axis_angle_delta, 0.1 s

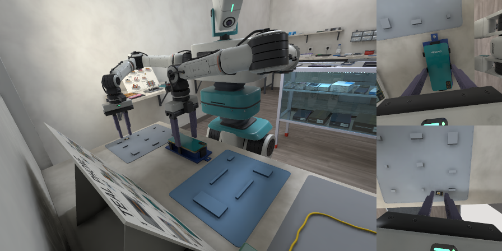R 471 -326 29, 0 0 -100, 98 -20 0, 33. L 368 8 54, 0 0 -100, -100 2 0, 80. Base. Camera 798 489 393, -63 -67 -40, -70 71 -10

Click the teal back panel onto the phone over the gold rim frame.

right position: 0.0 0.0 0.0
left position: 0.0 0.0 0.3; rotation: -0.24 -0.94 -0.23 0.1; gripper: 5.0
base: 0.0 0.0 0.0
